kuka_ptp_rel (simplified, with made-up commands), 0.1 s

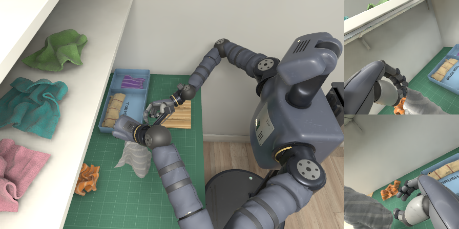R joints 59 62 -85 119 -13 -27 164, 552 -117 964, 32 88 -34, 94 -34 0, 23, tips 15 28 124, 23 66 125, 6 66 125, -10 40 66, -21 39 60. L joints 92 42 -74 104 68 -54 45, 607 59 1139, 22 -33 -92, -85 39 -34, 0, tips 16 -44 122, 24 -55 124, 6 -54 124, -10 -43 56, -22 -42 51. Torso joints 676. Base. Camera 427 546 1840, 3 -63 -78, -100 -5 0

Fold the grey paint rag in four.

R: GRIP(23.6)
